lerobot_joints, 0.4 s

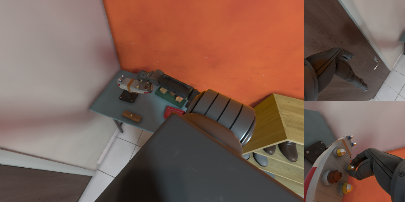R joints -3 46 0 95 28 -33 -11, 532 -455 959, 38 -37 -85, 91 31 27, 7, tips 12 28 104, 19 50 105, 7 45 104, -8 34 54, -18 33 49. L joints 16 147 -2 75 150 -81 -10, 366 434 1552, 0 0 -100, -100 0 0, 81, tips 13 10 103, 18 -89 104, 3 -89 105, -11 -90 102, -24 -88 86. Torso joints 862. Base. Head -50 54. Camera 99 -56 1523, 38 -44 -81, -76 -65 0
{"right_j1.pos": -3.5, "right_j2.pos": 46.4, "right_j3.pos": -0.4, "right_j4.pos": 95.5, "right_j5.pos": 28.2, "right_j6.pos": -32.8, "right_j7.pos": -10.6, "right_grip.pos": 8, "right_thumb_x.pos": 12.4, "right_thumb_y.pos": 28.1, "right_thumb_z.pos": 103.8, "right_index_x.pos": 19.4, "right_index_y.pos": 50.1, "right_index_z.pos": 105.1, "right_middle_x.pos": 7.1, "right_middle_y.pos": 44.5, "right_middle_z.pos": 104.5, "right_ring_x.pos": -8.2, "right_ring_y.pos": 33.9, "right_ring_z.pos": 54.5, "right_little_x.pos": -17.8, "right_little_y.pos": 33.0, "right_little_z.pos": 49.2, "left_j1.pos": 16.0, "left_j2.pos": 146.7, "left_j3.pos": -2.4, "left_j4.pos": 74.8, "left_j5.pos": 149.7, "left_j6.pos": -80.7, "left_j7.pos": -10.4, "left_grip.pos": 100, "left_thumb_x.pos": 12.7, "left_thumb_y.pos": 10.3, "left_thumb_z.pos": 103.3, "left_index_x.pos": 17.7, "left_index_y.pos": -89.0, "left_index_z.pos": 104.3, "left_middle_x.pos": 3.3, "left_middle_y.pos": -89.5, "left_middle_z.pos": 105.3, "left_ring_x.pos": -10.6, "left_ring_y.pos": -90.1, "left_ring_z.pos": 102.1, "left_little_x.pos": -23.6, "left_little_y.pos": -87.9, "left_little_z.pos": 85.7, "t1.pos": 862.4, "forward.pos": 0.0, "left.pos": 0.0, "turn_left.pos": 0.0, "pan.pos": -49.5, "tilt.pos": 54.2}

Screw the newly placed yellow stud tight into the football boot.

{"right_j1.pos": -1.6, "right_j2.pos": 36.5, "right_j3.pos": 3.9, "right_j4.pos": 97.7, "right_j5.pos": 13.1, "right_j6.pos": -42.0, "right_j7.pos": -3.9, "right_grip.pos": 0, "right_thumb_x.pos": 20.2, "right_thumb_y.pos": 70.0, "right_thumb_z.pos": 75.1, "right_index_x.pos": 15.2, "right_index_y.pos": 25.5, "right_index_z.pos": 91.6, "right_middle_x.pos": 3.6, "right_middle_y.pos": 25.8, "right_middle_z.pos": 91.4, "right_ring_x.pos": -8.2, "right_ring_y.pos": 33.9, "right_ring_z.pos": 51.0, "right_little_x.pos": -16.9, "right_little_y.pos": 33.0, "right_little_z.pos": 46.7, "left_j1.pos": 15.6, "left_j2.pos": 146.6, "left_j3.pos": -2.4, "left_j4.pos": 74.5, "left_j5.pos": 149.8, "left_j6.pos": -80.7, "left_j7.pos": -10.6, "left_grip.pos": 100, "left_thumb_x.pos": 12.6, "left_thumb_y.pos": 10.3, "left_thumb_z.pos": 103.3, "left_index_x.pos": 17.8, "left_index_y.pos": -89.0, "left_index_z.pos": 104.3, "left_middle_x.pos": 3.3, "left_middle_y.pos": -89.5, "left_middle_z.pos": 105.3, "left_ring_x.pos": -10.6, "left_ring_y.pos": -90.1, "left_ring_z.pos": 102.1, "left_little_x.pos": -23.6, "left_little_y.pos": -87.9, "left_little_z.pos": 85.7, "t1.pos": 862.3, "forward.pos": -0.1, "left.pos": 0.0, "turn_left.pos": 0.0, "pan.pos": -49.5, "tilt.pos": 54.2}
